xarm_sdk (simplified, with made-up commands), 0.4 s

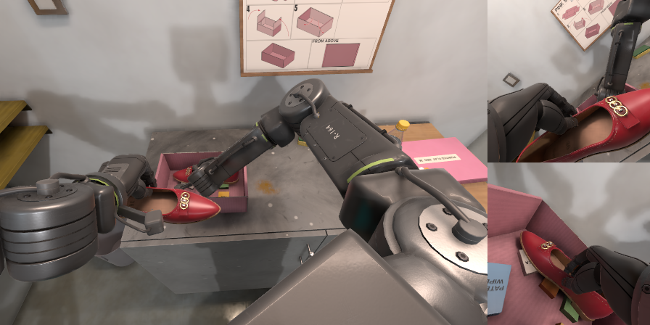R 558 -191 852, 14 -8 -99, 89 -43 16, 0, tips 12 37 103, 18 49 104, 2 47 104, -8 36 47, -18 35 43. L 405 -27 1124, 23 -14 -96, -83 48 -27, 0, tips 12 -32 104, 19 -43 106, 5 -44 105, -9 -36 47, -18 -35 42. Base. Head -34 50. Camera 119 -43 1467, 53 -36 -77, -56 -83 0
right.set_servo_cartesian([558.2, -190.8, 852.3, 170.7, 0.6, 64.2])
right.set_gripper_position(0)
right.move_thumb(11.6, 37.4, 103.4)
right.move_index(18.1, 49.4, 104.1)
right.move_middle(2.0, 47.0, 103.8)
right.move_ring(-8.2, 35.7, 47.4)
right.move_little(-18.4, 35.4, 42.9)
left.set_servo_cartesian([404.9, -27.0, 1124.4, -164.5, -0.1, -120.1])
left.set_gripper_position(0)
left.move_thumb(12.3, -31.7, 104.4)
left.move_index(19.3, -42.6, 105.7)
left.move_middle(4.6, -44.3, 105.3)
left.move_ring(-8.9, -36.0, 47.0)
left.move_little(-18.5, -35.2, 42.3)
base.move(0.0, 0.0, 0.0)
head.move(-33.8, 49.9)

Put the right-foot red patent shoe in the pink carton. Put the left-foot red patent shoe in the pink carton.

right.set_servo_cartesian([562.0, -192.4, 852.1, 170.4, 0.4, 67.2])
right.move_thumb(12.7, 58.1, 93.1)
right.move_index(17.1, 37.8, 98.5)
right.move_middle(4.1, 36.0, 97.9)
right.move_ring(-8.3, 34.9, 48.1)
right.move_little(-18.1, 35.4, 42.9)
left.set_servo_cartesian([404.6, -27.0, 1124.9, -164.6, -0.1, -120.1])
left.move_thumb(18.1, -63.3, 86.6)
left.move_index(15.6, -26.6, 98.2)
left.move_middle(4.3, -34.3, 100.1)
left.move_ring(-9.1, -36.2, 46.9)
left.move_little(-18.2, -35.2, 42.2)
base.move(-0.1, -0.1, 0.0)
